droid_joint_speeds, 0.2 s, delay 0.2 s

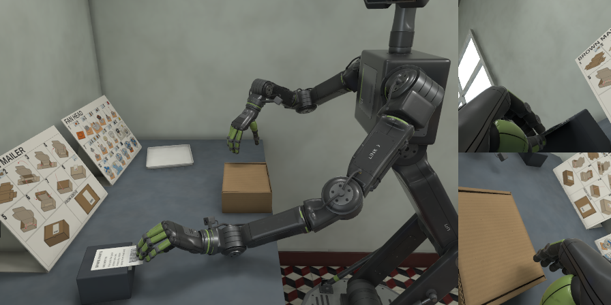R joints 49 36 -48 107 58 -79 7, 483 -109 145, -5 -5 -100, 70 71 -7, 90, tips 15 -5 125, 21 99 125, 4 100 126, -12 99 122, -27 97 106. L joints 36 28 -36 41 -98 -42 147, 692 460 79, 83 38 -42, -37 -20 -91, 0, tips 15 -41 124, 21 -54 125, 3 -55 126, -13 -54 122, -27 -51 109. Torso joints 454. Base. Camera 398 1140 605, 11 -93 -36, -99 -11 -2

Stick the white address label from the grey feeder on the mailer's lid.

[0.00, 0.00, 0.00, 0.00, 0.00, 0.00, 0.00, 0.06, 0.000, 0.000, 0.000, 0.000, 0.000, 0.000, 0.000, 0.000, 0.000, 0.000, 0.000, 0.000, 0.000, 0.000, 0.000, 0.00, 0.00, 0.00, 0.00, 0.00, 0.00, 0.00, 1.00, 0.000, 0.000, 0.000, -0.003, 0.006, -0.004, 0.000, 0.000, 0.000, 0.000, 0.000, 0.000, 0.000, 0.000, 0.000, 0.000, 0.000, 0.000, 0.00]
